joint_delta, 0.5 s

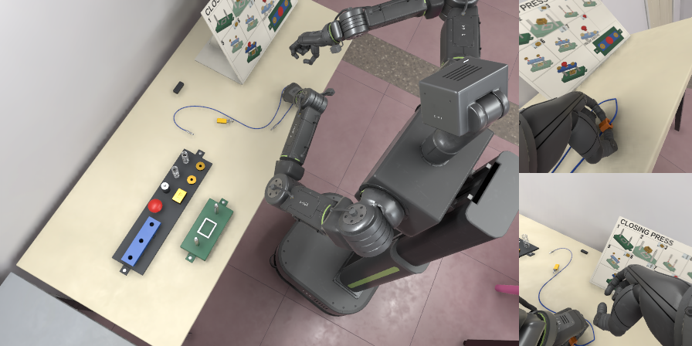R joints 96 69 -104 124 65 -44 65, 487 -185 183, -4 34 -94, 99 13 0, 7, tips 14 26 91, 15 53 91, 5 37 62, -8 34 55, -18 33 50. L joints 39 -1 -71 84 11 -69 63, 458 -172 0, -6 -20 -98, -96 28 0, 5, tips 15 -27 90, 16 -50 91, 6 -38 53, -9 -36 47, -18 -35 43. Torso joints 722. Base. Camera 184 562 1292, 15 -32 -94, -79 -60 8

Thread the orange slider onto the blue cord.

R500501500499502500497500t500500500i500500500m500500499r500500499l500500499 L500500500500500500500504t500504500i500497500m500500500r500500500l500500500
